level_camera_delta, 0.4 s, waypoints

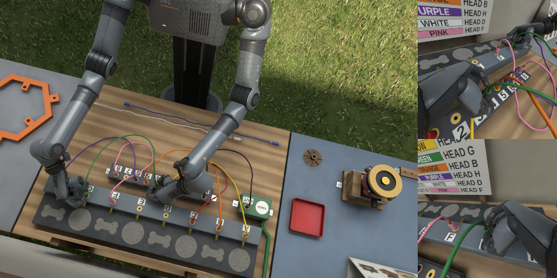R -344 1168 234, 68 73 -9, -27 13 -96, 5, tips 17 31 107, 25 59 109, 6 45 63, -14 43 57. L -98 1183 284, -47 72 51, 58 -19 79, 8, tips 17 -29 107, 25 -64 108, 6 -44 71, -13 -41 63. Base. Camera 1236, 8 92 37, 100 -9 0

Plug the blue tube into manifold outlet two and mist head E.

R491454512500500502507t500497500i500507500m500500506r500499505 L523451497499500499504t500503500i500498501m500500505r500500503 B500500500
